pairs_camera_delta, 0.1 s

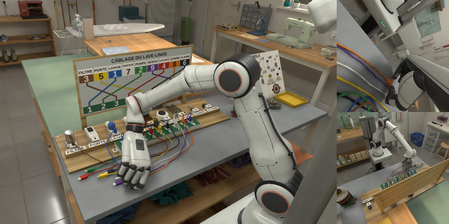R -154 264 939, -45 83 33, 47 53 -71, 12, tips 25 43 155, 25 91 157, 9 62 106, -14 57 94, -30 56 85. Base. Camera 727, 6 -86 -51

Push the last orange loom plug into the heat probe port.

position x=+0 y=+7 z=+4 rotation rx=+0.1 ry=+0.1 rz=+0.1 grip=-6 thumb thumb_x=+0 thumb_y=+5 thumb_z=+0 index index_x=+1 index_y=-5 index_z=+0 middle middle_x=+0 middle_y=+0 middle_z=+0 ring ring_x=-1 ring_y=+0 ring_z=+0 little little_x=+0 little_y=+0 little_z=+0 | base forward=+0 left=+0 turn_left=+0.0
